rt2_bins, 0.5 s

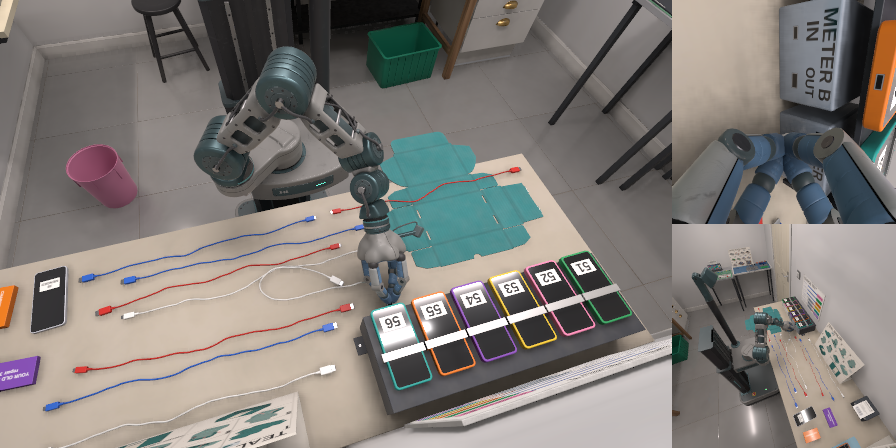R 556 153 862, 75 -1 -66, 45 -72 53, 0, tips 0 -8 158, 9 0 159, 0 8 158, -10 0 158. Base. Camera 779 -65 1668, -47 17 -86, 29 96 2

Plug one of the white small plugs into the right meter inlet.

0 128 128 128 128 128 128 255 128 113 140 149 128 149 128 149 148 108 128 148 128 128 128
